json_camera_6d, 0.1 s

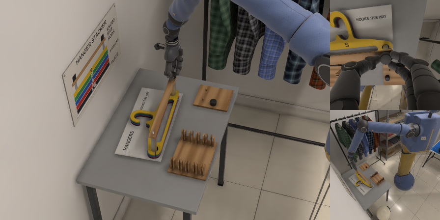R 37 -173 2373, 3 71 70, 39 -66 64, 20, tips 0 -22 176, 15 22 177, -15 19 177. Base. Camera 2504, -3 -71 -71
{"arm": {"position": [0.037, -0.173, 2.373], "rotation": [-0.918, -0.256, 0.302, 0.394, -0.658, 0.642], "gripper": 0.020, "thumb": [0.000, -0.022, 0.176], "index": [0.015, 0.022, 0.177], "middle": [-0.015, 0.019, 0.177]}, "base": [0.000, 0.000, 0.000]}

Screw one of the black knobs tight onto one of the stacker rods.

{"arm": {"position": [0.036, -0.173, 2.373], "rotation": [-0.640, -0.526, 0.560, 0.768, -0.470, 0.436], "gripper": 0.005, "thumb": [0.000, -0.008, 0.171], "index": [0.015, 0.009, 0.173], "middle": [-0.015, 0.007, 0.173]}, "base": [0.000, 0.000, 0.000]}
